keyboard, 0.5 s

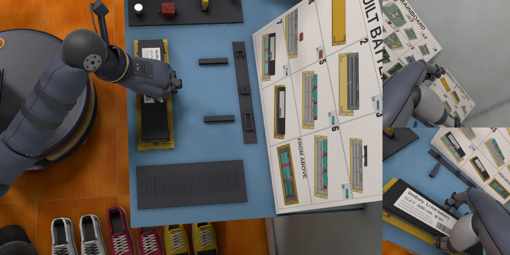R -30 777 320, 2 100 -2, 100 -2 6, 51, tips 15 13 124, 24 79 125, 6 79 125, -10 42 56, -22 42 51. L -55 460 601, 48 -7 -87, -87 -3 -48, 96, tips 15 12 123, 21 -106 124, 4 -106 125, -13 -107 122, -28 -104 102. Base. Camera 808, 6 96 28, 100 -7 0

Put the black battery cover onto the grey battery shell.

R> f2 z11 thumb -2 -25 2 index 1 16 1 middle 1 16 2
